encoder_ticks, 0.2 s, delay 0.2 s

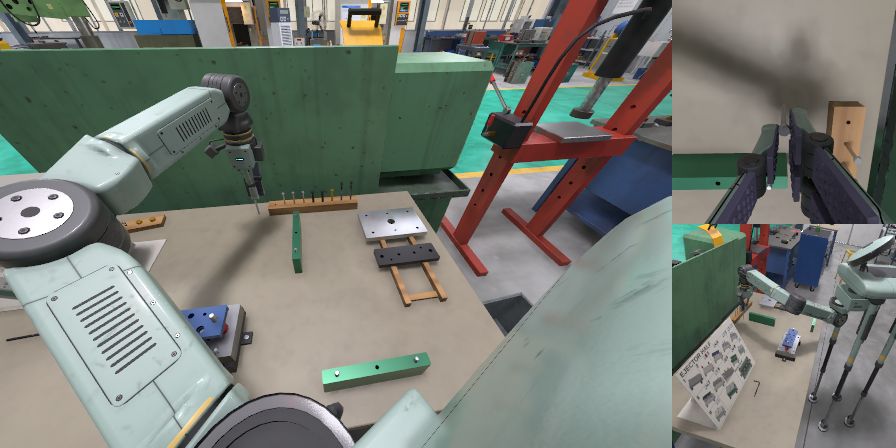R joints -24 113 87 75 69 98 -115, 786 -161 146, 1 0 -100, 88 -47 1, 8. Torso joints 618. Base. Camera 224 -48 504, 61 -42 -67, -57 -82 0
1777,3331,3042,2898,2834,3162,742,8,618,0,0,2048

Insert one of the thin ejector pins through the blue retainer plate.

1565,3355,2948,3115,2778,3165,704,6,618,0,0,2048
